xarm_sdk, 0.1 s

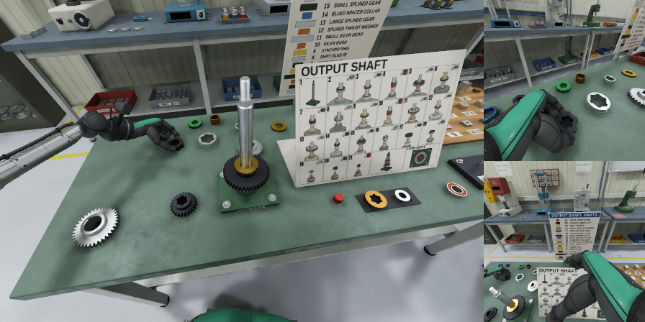R 502 -258 461, 0 61 -79, 100 0 0, 96, tips 15 -12 123, 21 106 124, 4 106 125, -13 107 122, -28 104 102. L 618 291 16, -1 -61 -79, -100 1 0, 22, tips 15 -20 124, 14 -71 125, 6 -43 70, -10 -40 62, -21 -39 56. Base. Camera 192 10 431, 66 9 -75, 11 -99 -3
right.set_servo_cartesian([501.6, -258.3, 461.1, 179.7, -37.9, 90.3])
right.set_gripper_position(850)
right.move_thumb(15.0, -12.0, 123.1)
right.move_index(21.1, 105.6, 124.2)
right.move_middle(4.0, 106.2, 125.3)
right.move_ring(-12.5, 106.7, 121.6)
right.move_little(-28.1, 104.4, 102.2)
left.set_servo_cartesian([617.8, 290.6, 15.9, -179.8, -37.6, -90.8])
left.set_gripper_position(193)
left.move_thumb(14.7, -20.2, 124.1)
left.move_index(14.3, -70.7, 124.9)
left.move_middle(6.4, -43.4, 69.9)
left.move_ring(-9.6, -40.1, 62.0)
left.move_little(-20.7, -39.1, 55.8)
base.move(0.0, 0.0, 0.0)

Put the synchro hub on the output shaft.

right.set_servo_cartesian([501.7, -258.4, 461.0, 179.7, -37.9, 90.3])
right.move_thumb(14.9, -11.9, 123.1)
left.set_servo_cartesian([617.8, 290.7, 16.0, -179.8, -37.6, -90.8])
left.set_gripper_position(62)
left.move_thumb(17.0, -47.3, 116.3)
left.move_index(19.0, -42.7, 115.3)
left.move_middle(6.4, -43.4, 66.4)
left.move_ring(-9.6, -40.1, 58.5)
left.move_little(-20.6, -39.1, 53.4)
base.move(0.0, 0.1, 0.0)
